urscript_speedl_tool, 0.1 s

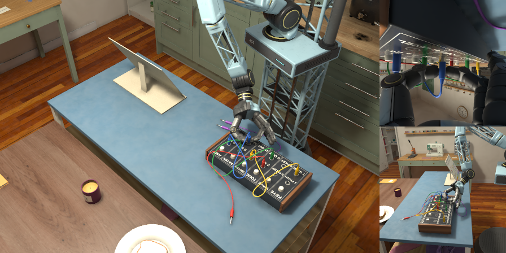R 249 1235 1162, 7 51 -86, 100 -2 6, 9, tips 0 -19 157, 30 98 175, 0 14 160, -30 95 176. Base. Camera 1325, 0 70 71, 100 0 0

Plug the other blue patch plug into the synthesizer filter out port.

speedl(in_tool([-0.042, 0.008, -0.047, 0.04, 0.58, -0.03]), a=5)
rq_move(233)
set_thumb([0.000, -0.027, 0.004])
set_index([0.000, 0.021, -0.010])
set_middle([0.000, 0.028, 0.002])
set_ring([0.000, 0.022, -0.011])
set_base([0.000, 0.000, 0.00])
